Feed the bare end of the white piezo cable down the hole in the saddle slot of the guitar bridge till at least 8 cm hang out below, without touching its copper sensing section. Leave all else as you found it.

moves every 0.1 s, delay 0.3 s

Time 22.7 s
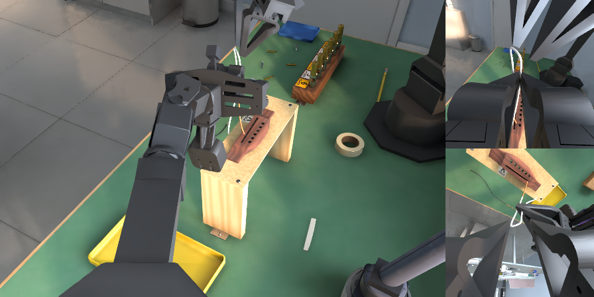C544 R507590396468595492516497401028 L512601395541531585590498457000

R499492499495524501500
R499493500495524501500
R499493500495523500500
R499494500495523500500
R499496500495524500500
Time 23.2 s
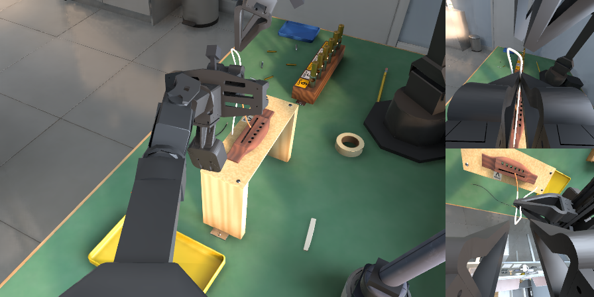C544 R507588396468595496486492401028 L512601395541531585590498457000

R500498500496524501500
R500503500496523501500
R501505500496520501500
R503501501496515501500
R506494502496510503500
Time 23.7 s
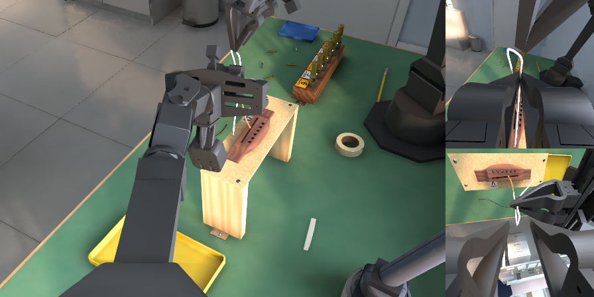C544 R506589396469595501455486412028 L512601395541531585590498457000

R506489502497506504500
hold
hold
hold
hold
